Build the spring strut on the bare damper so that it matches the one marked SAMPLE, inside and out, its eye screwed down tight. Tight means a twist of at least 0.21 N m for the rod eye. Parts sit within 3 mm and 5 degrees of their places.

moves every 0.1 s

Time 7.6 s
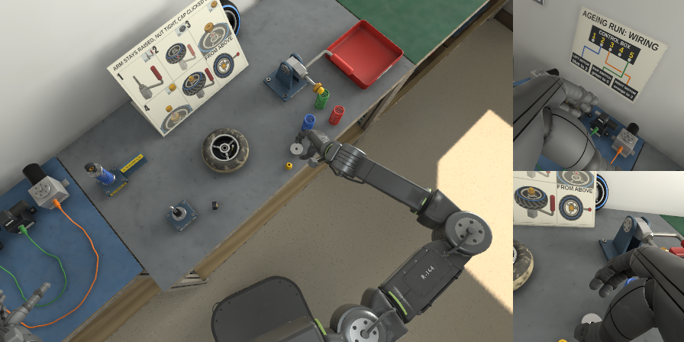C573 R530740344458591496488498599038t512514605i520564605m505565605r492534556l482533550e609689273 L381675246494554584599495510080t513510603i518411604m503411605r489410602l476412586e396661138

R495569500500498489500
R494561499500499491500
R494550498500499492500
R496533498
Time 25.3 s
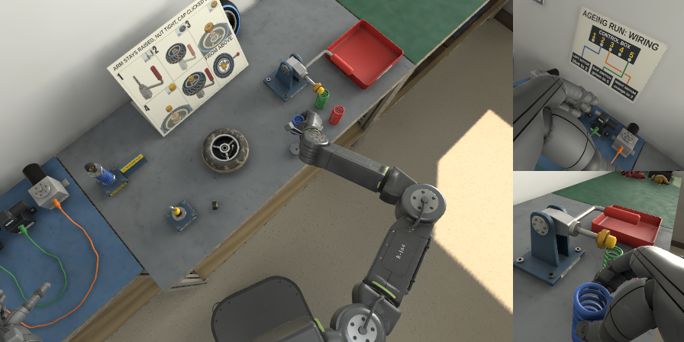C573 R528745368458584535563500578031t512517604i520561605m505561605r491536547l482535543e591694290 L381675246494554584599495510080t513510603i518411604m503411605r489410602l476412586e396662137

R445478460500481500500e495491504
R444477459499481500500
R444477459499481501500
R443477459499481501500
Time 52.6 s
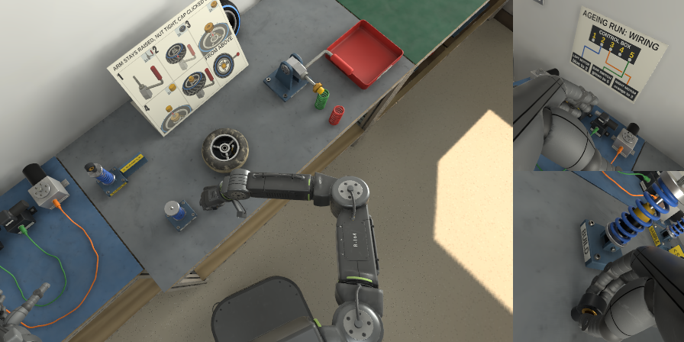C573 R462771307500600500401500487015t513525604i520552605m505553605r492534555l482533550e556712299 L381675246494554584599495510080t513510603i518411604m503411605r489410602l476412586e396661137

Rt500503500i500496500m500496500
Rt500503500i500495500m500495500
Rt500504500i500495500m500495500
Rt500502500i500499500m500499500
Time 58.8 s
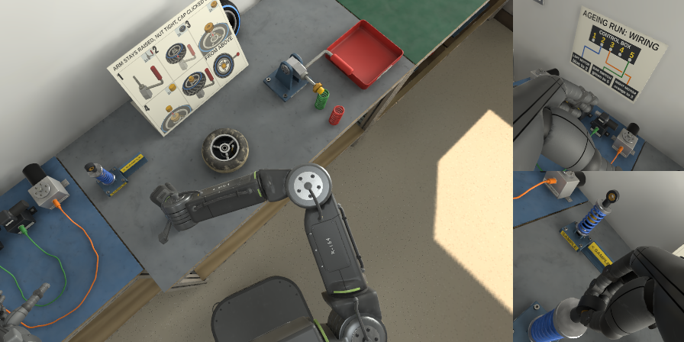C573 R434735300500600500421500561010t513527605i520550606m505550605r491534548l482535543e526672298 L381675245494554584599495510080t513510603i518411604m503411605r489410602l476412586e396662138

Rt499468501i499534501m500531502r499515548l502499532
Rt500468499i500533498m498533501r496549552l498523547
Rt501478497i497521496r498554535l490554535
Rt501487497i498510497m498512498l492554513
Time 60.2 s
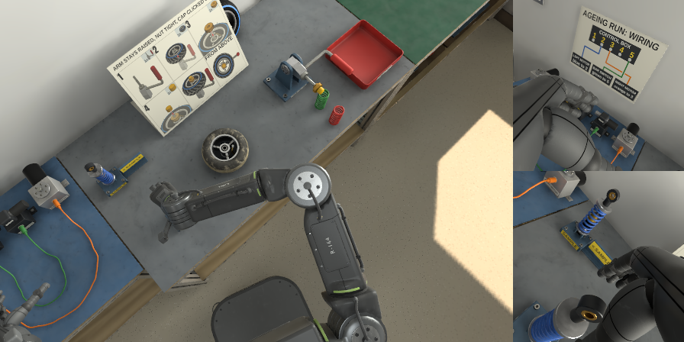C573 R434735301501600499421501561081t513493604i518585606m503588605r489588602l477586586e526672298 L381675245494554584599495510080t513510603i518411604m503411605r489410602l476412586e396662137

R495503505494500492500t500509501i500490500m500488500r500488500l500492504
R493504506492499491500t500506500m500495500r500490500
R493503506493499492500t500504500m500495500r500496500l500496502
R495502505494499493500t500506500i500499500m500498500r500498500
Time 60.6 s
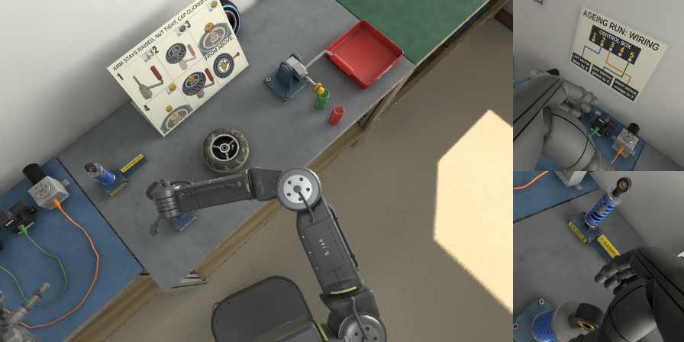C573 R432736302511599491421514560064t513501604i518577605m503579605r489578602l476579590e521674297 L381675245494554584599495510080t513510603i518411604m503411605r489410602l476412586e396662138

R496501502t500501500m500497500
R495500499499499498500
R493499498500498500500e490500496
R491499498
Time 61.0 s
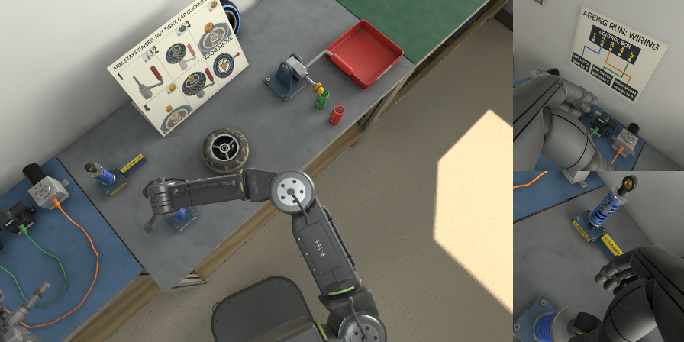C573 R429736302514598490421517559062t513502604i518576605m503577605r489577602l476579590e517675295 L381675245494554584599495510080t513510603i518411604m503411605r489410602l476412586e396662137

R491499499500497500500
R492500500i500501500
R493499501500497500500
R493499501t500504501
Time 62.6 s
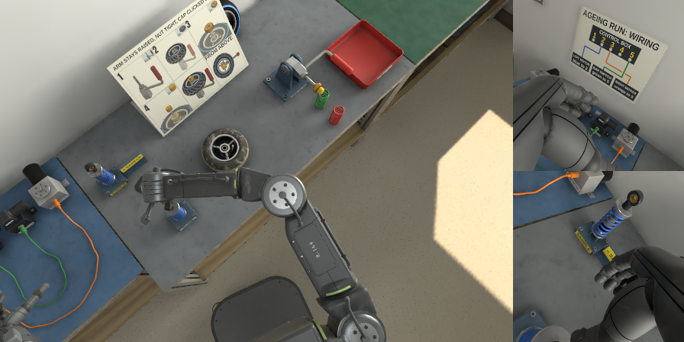C573 R425736307515598491415517549056t512508605i518577605m503577605r489577602l476579590e513678294 L381675245494554584599495510080t513510603i518411604m503411605r489410602l476412586e396661138

R509500501500497500500t495495499
R509500500500497500500t496494499
R509500498500497500500t498492499
R509500496500497500500t500491499
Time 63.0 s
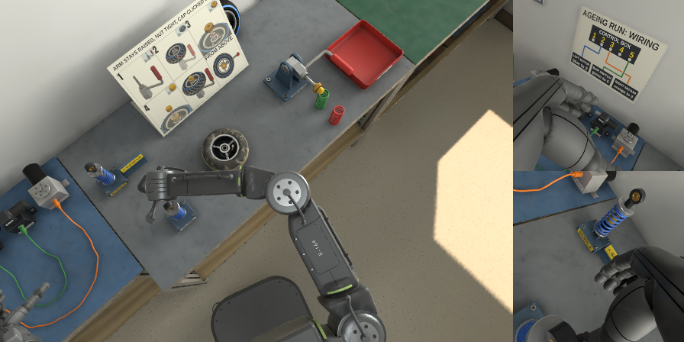C573 R427737307516598492413518546058t508506604i518577605m503577605r489577602l476579590e515679295 L381675246494554584599495510080t513510603i518411604m503411605r489410602l476412586e396661138

R508499494500497500500t501491499
R507499493500497500500t503491499
R505499492500497500500
R503499492500497501500t504494500
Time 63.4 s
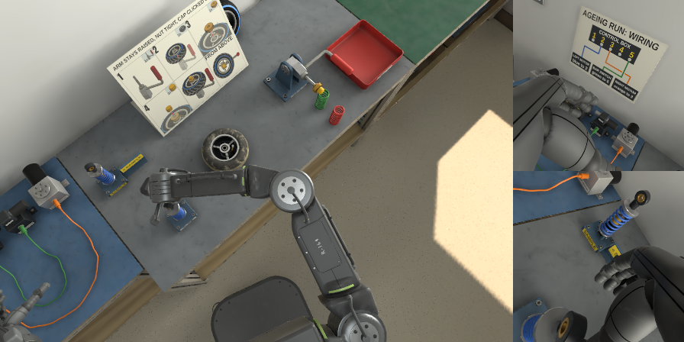C573 R429737305516598492411518543065t508500603i518577605m503577605r489577602l476579590e518678296 L381675246494554584599495510080t513510603i518411604m503411605r489410602l476412586e396661137

R502499491500497501500t505496500
R501499491500497500500t506498500
R499499491t506500500
R498499492500498500500t506501501
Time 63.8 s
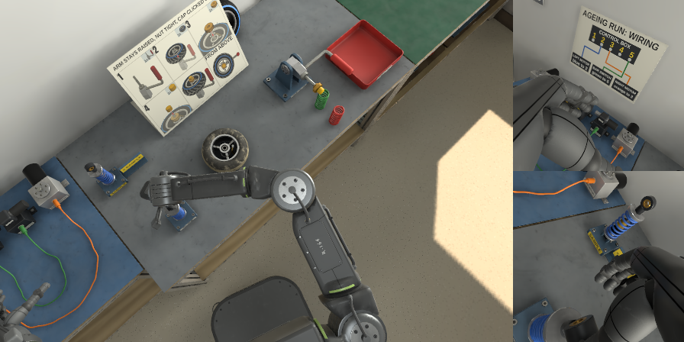C573 R429737303516598493410517540067t511498603i518577605m503577605r489577602l476579590e518678296 L381675246494554584599495510080t513510603i518411604m503411605r489410602l476412586e396661137

R496499493500498500500t506502501
R496500494500497500500t505503501e494498497
R495500495500497500500t504505501
R494500496t503506501
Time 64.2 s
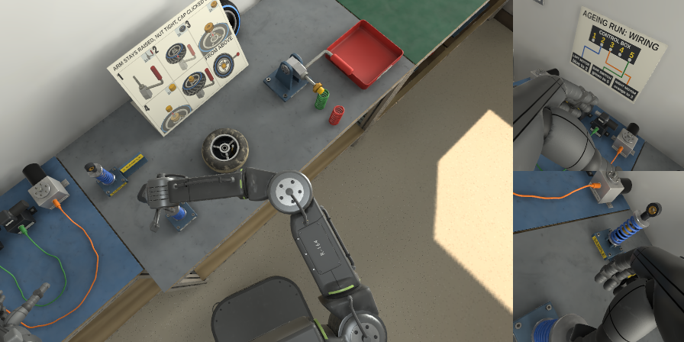C573 R427737301516598493409518537067t514497604i518577605m503577605r489577602l476579590e516678295 L381675245494554584599495510080t513510603i518411604m503411605r489410602l476412586e396661137

R493499498500498500500t503507501
R493499499500497500500t502508501
R494499501
R495500502501497501500t499508500
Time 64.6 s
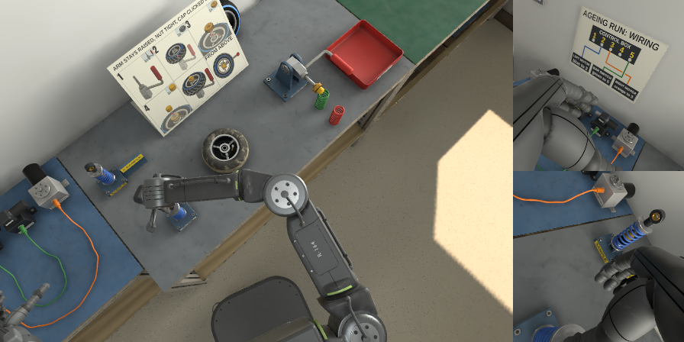C573 R425737300517598493408518535065t517500605i518577605m503577605r489577602l476579590e514678294 L381675245494554584599495510080t513510603i518411604m503411605r489410602l476412586e396661137

R496500504501497501500t498507500
R497500505t496506500
R498500506500497500500t495505500
R499500506500497500500t494504500
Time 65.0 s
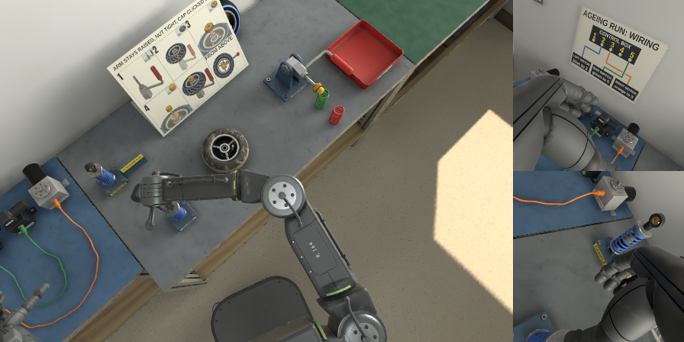C573 R423737302516599495407517532059t518505605i518577605m503577605r489577602l476579590e513679294 L381675245494554584599495510080t513510603i518411604m503411605r489410602l476412586e396661138

R501500506500497500500t493502500
R503500506500497500500t492500500
R505500506500497500500t492499500
R506500506500497500500t491497500
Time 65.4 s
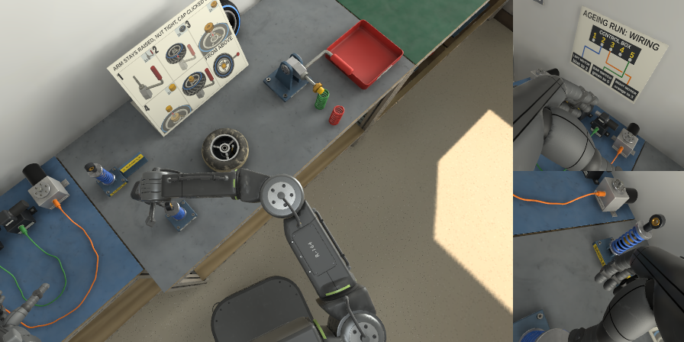C573 R423737304517598495406517529057t514508605i518577605m503577605r489577602l476579590e512680294 L381675245494554584599495510080t513510603i518411604m503411605r489410602l476412586e396661138

R507500505500497500500t492496499
R508500503500497500500t494494499
R508500501500497501500t496494499
R508500500t498492499
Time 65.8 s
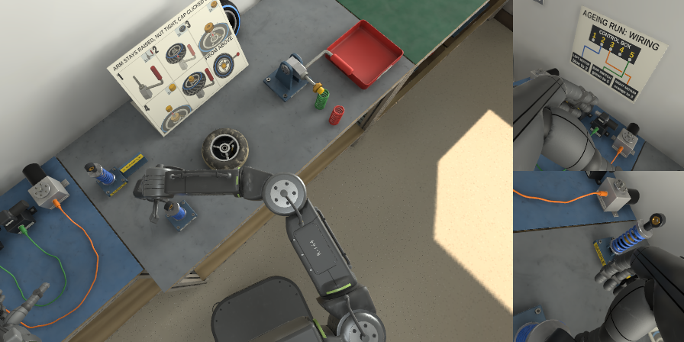C573 R425737305517598496405517526057t508507605i518577605m503577605r489577602l476579590e514681295 L381675246494554584599495510080t513510603i518411604m503411605r489410602l476412586e396661138

Rt499491499
R504499499500499500500t501491499
R502499499t503492499
Rt504493500
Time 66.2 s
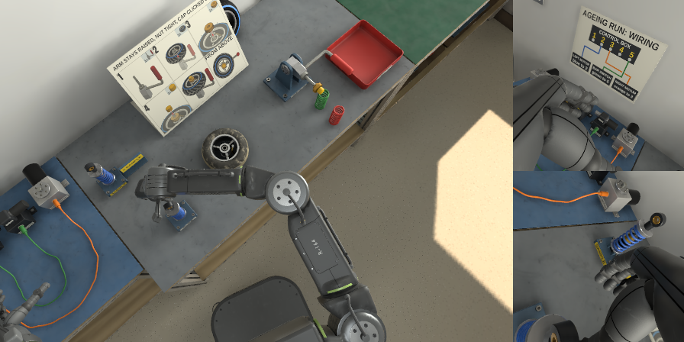C573 R425737305517599496405517525063t508501604i518577605m503577605r489577602l476579590e515681295 L381675246494554584599495510080t513510603i518411604m503411605r489410602l476412586e396661137

Rt505495500
Rt506496500
hold
R502499498t507498500
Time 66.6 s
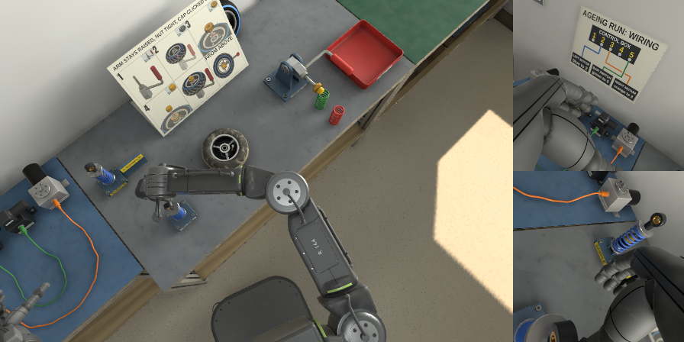C573 R426737305517599496405517525064t509500604i518577605m503577605r489577602l476579590e515681295 L381675246494554584599495510080t513510603i518411604m503411605r489410602l476412586e396661137

R503499498500500500500t507498500
R504499497500499500500t508498500
R506499495t508499500
R507499494500498500500t508499500
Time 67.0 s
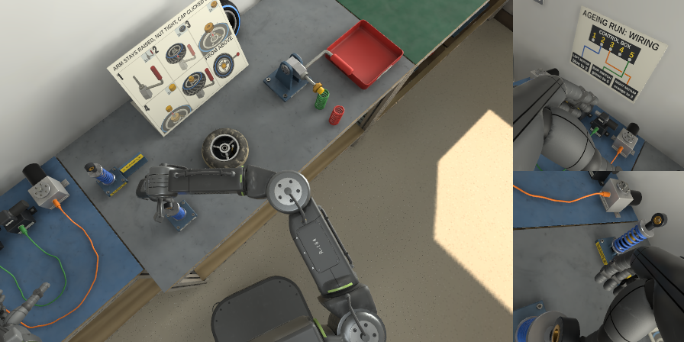C573 R426737305517598496404517524064t511501604i518577605m503577605r489577602l476579590e516681296 L381675246494554584599495510080t513510603i518411604m503411605r489410602l476412586e396661137

R507499493500498500500t508499500
R506499492500497500500t508499500
R504499491
R503499491500498500500t506500500
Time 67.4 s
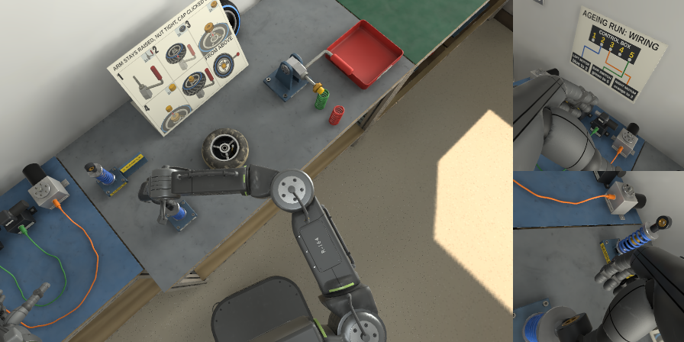C573 R428737303517598497404517521065t514500604i518577605m503577605r489577602l476579590e518681296 L381675246494554584599495510080t513510603i518411604m503411605r489410602l476412586e396661137

R502499491500498500500
R501499490500497500500
R499499491t504502501
R497499491500498500500t503503501
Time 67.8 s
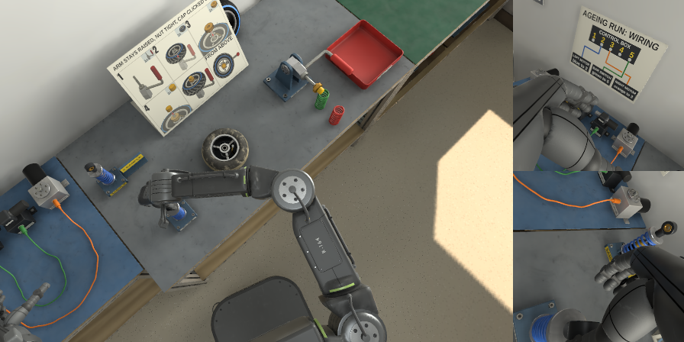C573 R428737301517598497403517518066t516498604i518577605m503577605r489577602l476579590e518681297 L381675245494554584599495510080t513510603i518411604m503411605r489410602l476412586e396661137

R496499492500498500500t502504501
R495499493500497500500t501505501
R495499495500497500500t500506501
R494500496500497500500
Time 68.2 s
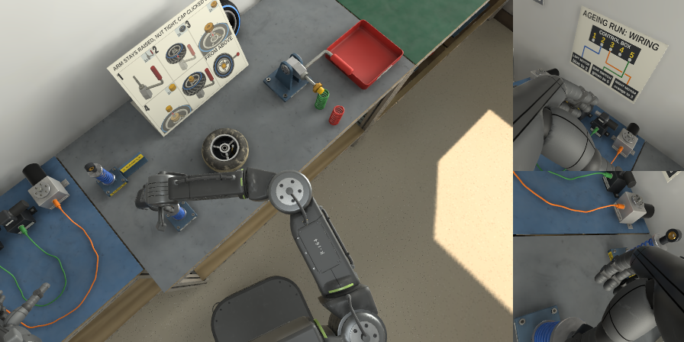C573 R426737299517598498403518515065t516499605i518577605m503577605r489577602l476579590e516681296 L381675245494554584599495510080t513510603i518411604m503411605r489410602l476412586e396661137

R494500498500497500500t499506500
R494500499t498506500
R494500501500497500500t497506500
R495499503t496506500
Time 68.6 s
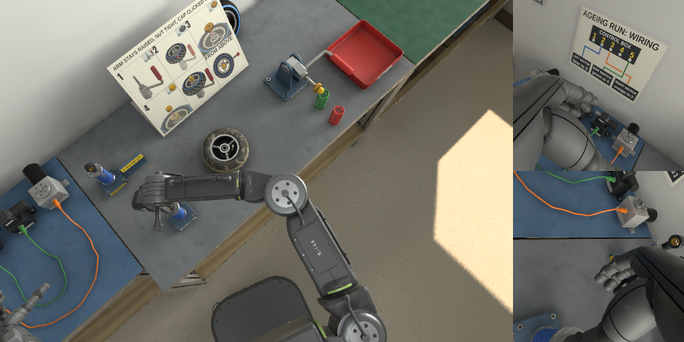C573 R424737298518598498402518512063t516502605i518577605m503577605r489577602l476579590e514682295 L381675245494554584599495510080t513510603i518411604m503411605r489410602l476412586e396661137

R496499504500497501500
R497499505500497501500t495505500
R498499506500497501500t494504500
R500500506500497500500t494502500
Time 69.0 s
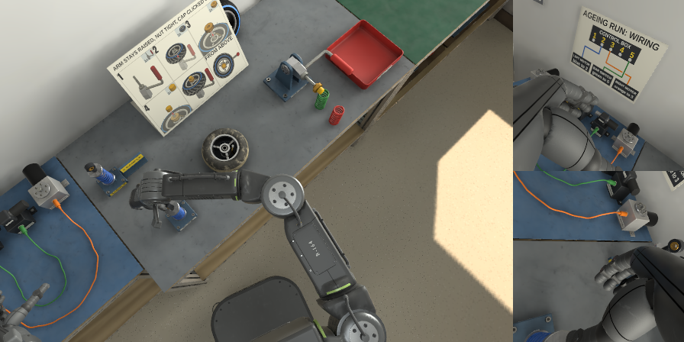C573 R423737300517599498402517509059t516506605i518577605m503577605r489577602l476579590e512683294 L381675245494554584599495510080t513510603i518411604m503411605r489410602l476412586e396661138

R502500506500497500500t493500500
R503500507500497500500
R504500507501497500500t492498499
R506500506501497500500t492497499
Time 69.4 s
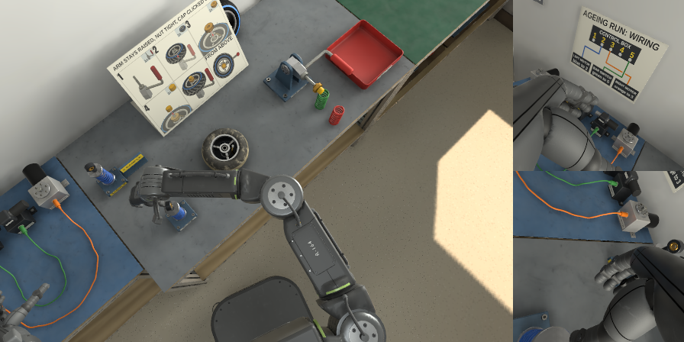C573 R423737302518598499402518506057t512508605i518577605m503577605r489577602l476579590e512684294 L381675245494554584599495510080t513510603i518411604m503411605r489410602l476412586e396661138

R508500504500497500500t493495499
R509500503500497500500t496494499
R509500501500497501500t498493499
R509500500500497501500t500492499
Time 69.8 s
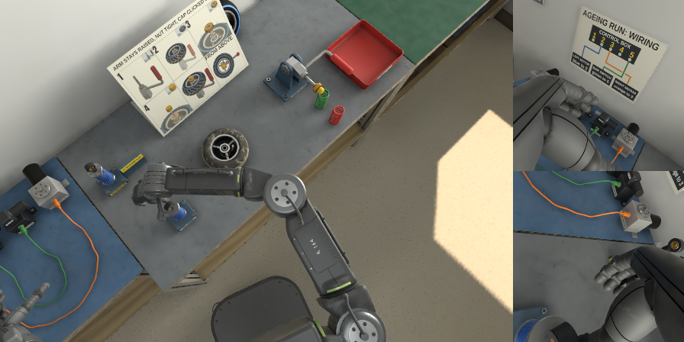C573 R425737303517598500402517503059t507506604i518577605m503577605r489577602l476579590e514684295 L381675246494554584599495510080t513510603i518411604m503411605r489410602l476412586e396661138

R509499498500497500500t501492499e506496502
R509499496500497500500t503492500e506496502
R508499495500497500500t504493500
R507499493500497500500t506495500
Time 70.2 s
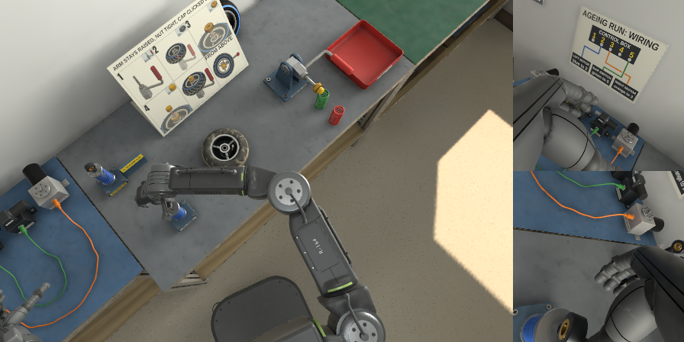C573 R427737302517599500402517499065t507500604i518577605m503577605r489577602l476579590e516683296 L381675246494554584599495510080t513510603i518411604m503411605r489410602l476412586e396662138

R506499493500497500500t506497500
R505499492500497500500t507499500
R503499491
R502500491500498500500t506501500
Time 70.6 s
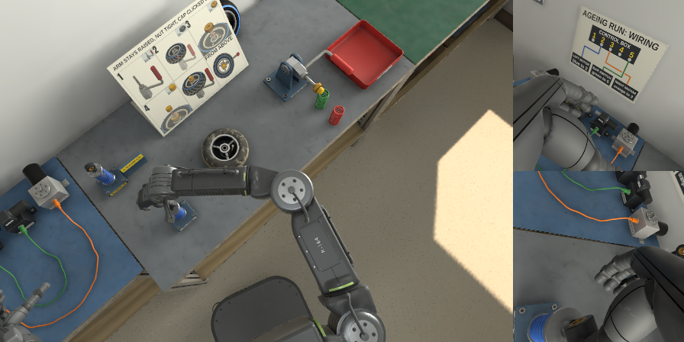C573 R428737300517598501402517496066t511498604i518577605m503577605r489577602l476579590e517683296 L381675246494554584599495510080t513510603i518411604m503411605r489410602l476412586e396662138

R500500491500498500500t506502500
R499499491500497500500t505503501
R497499492500497500500t504503501
R496499493500497500500t503504501
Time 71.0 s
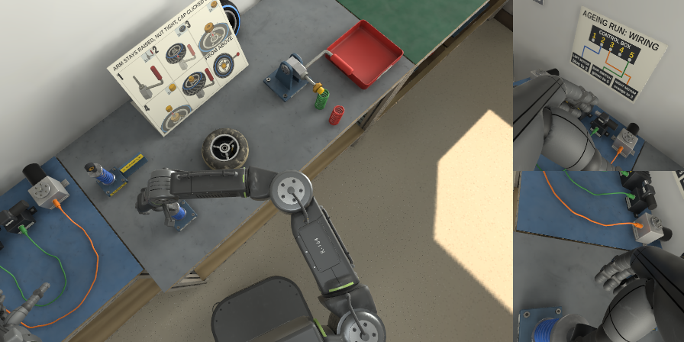C573 R427737297517598502402517493067t514498604i518577605m503577605r489577602l476579590e517683296 L381675246494554584599495510080t513510603i518411604m503411605r489410602l476412586e396662138

R495500494t503506501
R494500496500498500500t502507501
R494500497500497500500t500507500
R494499499t499507500
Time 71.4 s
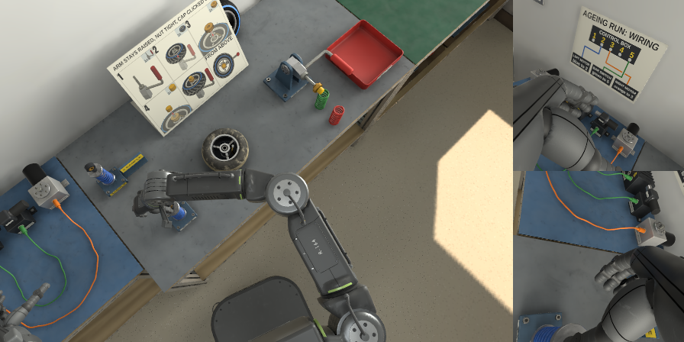C573 R425737296518598502402518490064t517500604i518577605m503577605r489577602l476579590e515684295 L381675245494554584599495510080t513510603i518411604m503411605r489410602l476412586e396662138

R494499500500497500500t498507500
R495499502t497506500
R497500502500498501500t495505500
R498500502500498501500
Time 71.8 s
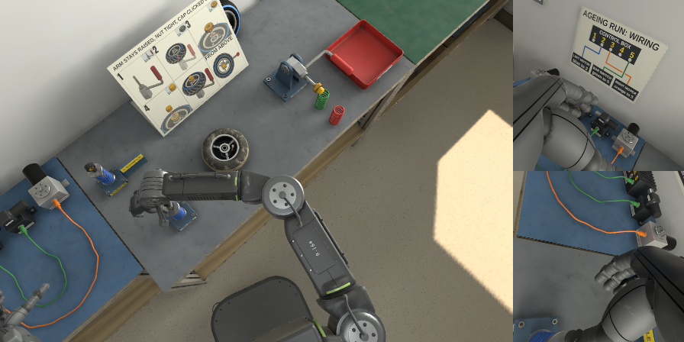C573 R423737296517598502402517488059t517505604i518577605m503577605r489577602l476579590e512685294 L381675245494554584599495510080t513510603i518411604m503411605r489410602l476412586e396662138

Rt493502500
Rt493501500
Rt493500500
Rt493499500
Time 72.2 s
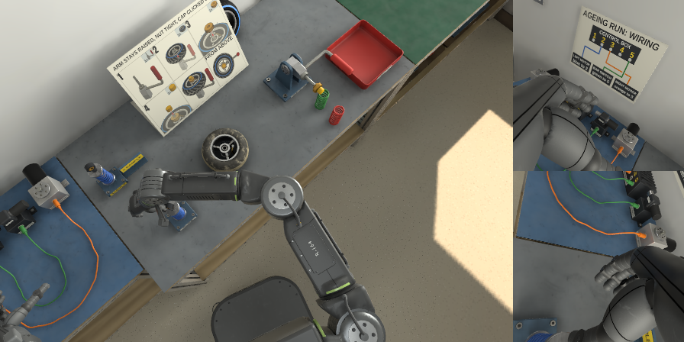C573 R423737296517599502402517487058t515506605i518577605m503577605r489577602l476579590e512685294 L381675245494554584599495510080t513510603i518411604m503411605r489410602l476412586e396662138

Rt493498500
Rt493497500
hold
R502500502t493496499
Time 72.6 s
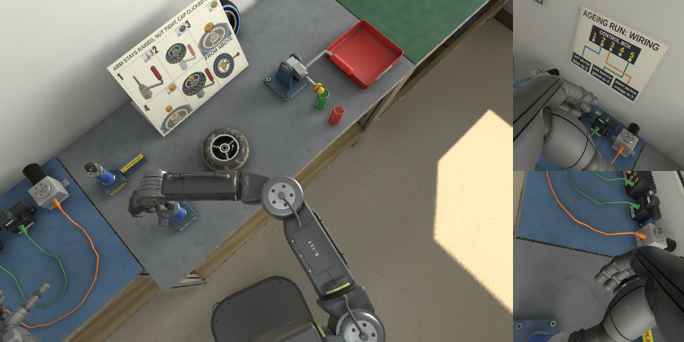C573 R423737296517599502402517487058t514506605i518577605m503577605r489577602l476579590e512685294 L381675245494554584599495510080t513510603i518411604m503411605r489410602l476412586e396662138

R502500503500499500500t493495499
R501500505500498500500
R501500506500497500500t492494498
R502500507501497500500t492493498
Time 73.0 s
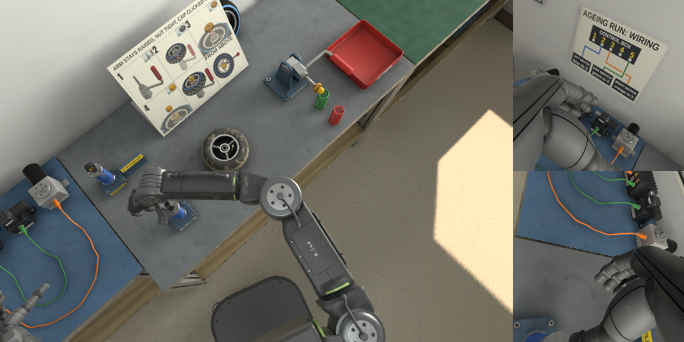C573 R422737297517599502403517485059t512505605i518577605m503577605r489577602l476579590e511686294 L381675245494554584599495510080t513510603i518411604m503411605r489410602l476412586e396662138

R503500507501497500500t493492498
R505500507500497500500
R507500506500497500500
R508500505500497500500t498493499
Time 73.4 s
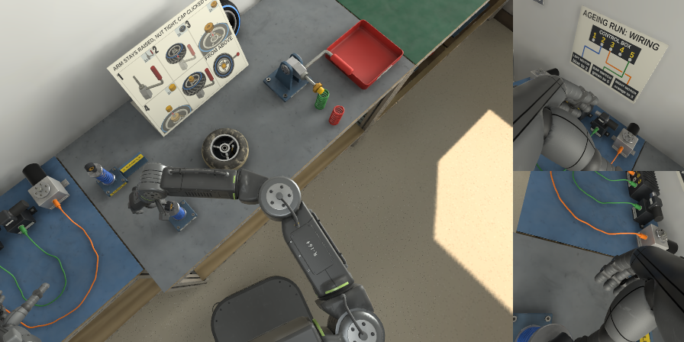C573 R423737299517598503403518482061t508503604i518577605m503577605r489577602l476579590e511686294 L381675245494554584599495510080t513510603i518411604m503411605r489410602l476412586e396662138

R509499504500497500500t500493499
R509499502500497500500t502494499
R509499500500497500500t504495499
R509500499500497500500t505497500
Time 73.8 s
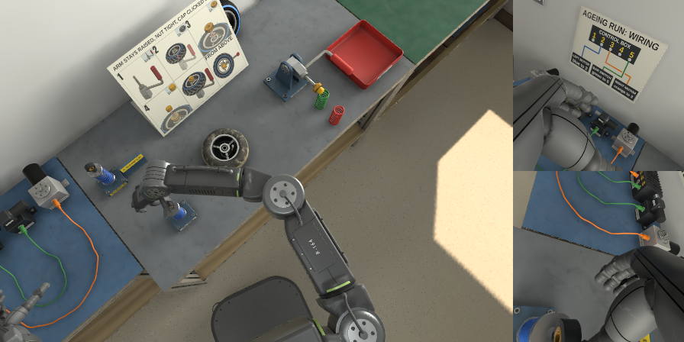C573 R425737300517598504404518479064t508500603i518577605m503577605r489577602l476579590e513687294 L381675246494554584599495510080t513510603i518411604m503411605r489410602l476412586e396662138

R509500498500497500500t505498500
R509500496500497500500t506499500
R508499495t506500500
R507499493500498501500t506501500
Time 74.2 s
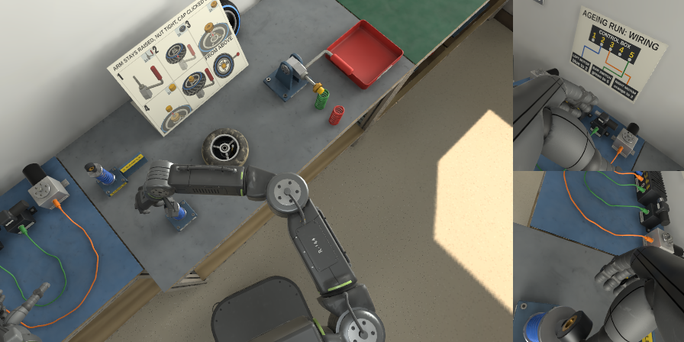C573 R427738300517598505405518476064t510500603i518577605m503577605r489577602l476579590e515687296 L381675246494554584599495510080t513510603i518411604m503411605r489410602l476412586e396662138

R506499492500498501500t506502500
R505499491500497500500t506502500
R503499491500497500500t506502501
R501499491500497500500t506502501
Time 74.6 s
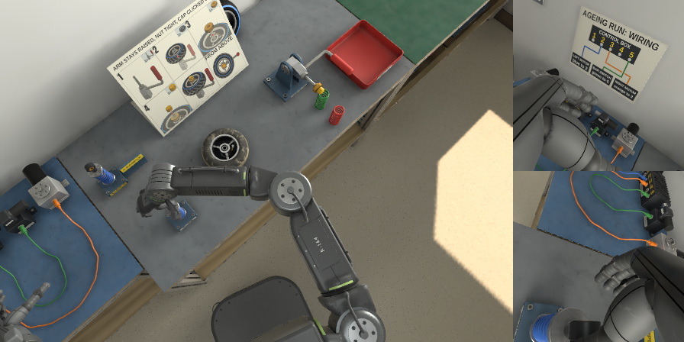C573 R429738298517598505405517472064t513500604i518577605m503577605r489577602l476579590e517687296 L381675246494554584599495510080t513510603i518411604m503411605r489410602l476412586e396662137

R499499491
R498499491500498500500t504504500
R497499492500497500500t503505500e494496497
R496499493500497500500e493498497 Le499497501
